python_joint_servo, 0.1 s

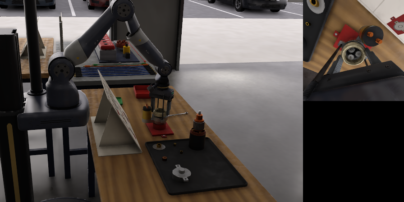R joints 0 51 87 0 42 -51, 526 -1 100, -1 1 -100, -77 64 1, 71. Torso joints 587. Base. Camera 40 -1538 783, 26 90 -36, 97 -26 4
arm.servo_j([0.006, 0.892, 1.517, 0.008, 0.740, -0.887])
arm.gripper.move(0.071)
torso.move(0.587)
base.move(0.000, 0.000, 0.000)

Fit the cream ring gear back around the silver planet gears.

arm.servo_j([0.006, 0.904, 1.516, 0.007, 0.727, -0.885])
arm.gripper.move(0.061)
